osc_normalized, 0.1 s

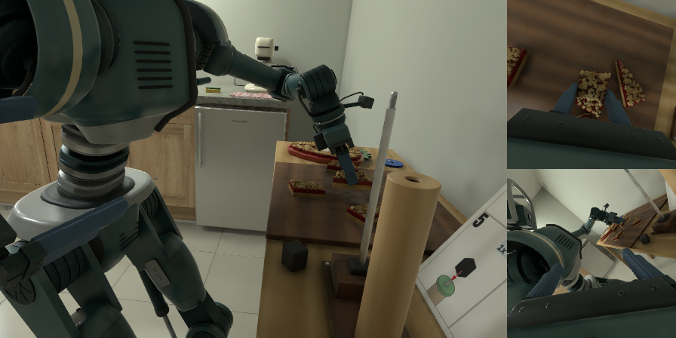R 181 -292 221, 17 98 0, 79 -14 -60, 110. L 434 205 71, 43 8 -90, 19 -98 0, 51. Base. Camera 397 -499 314, -23 91 -34, 96 26 5

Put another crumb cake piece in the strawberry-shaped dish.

[0.000, 0.000, 0.000, 0.000, 0.000, 0.000, -1.00, -0.002, 0.020, 0.003, 0.000, 0.000, 0.000, 0.16, 0.000, 0.000, 0.000]
